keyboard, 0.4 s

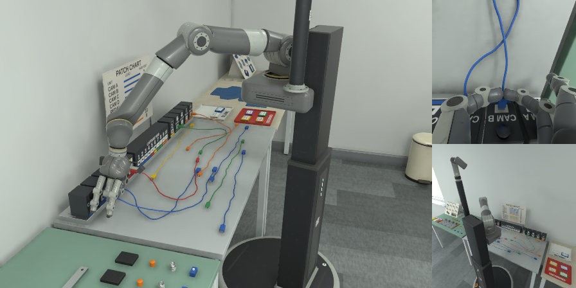R -360 769 1269, -13 99 -7, -24 -10 -96, 0, tips 0 -14 158, 30 94 176, 0 8 160, -30 95 176. Base. Camera 820, 0 40 92, 100 -1 0

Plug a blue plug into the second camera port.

> a7 w2 q3 j1
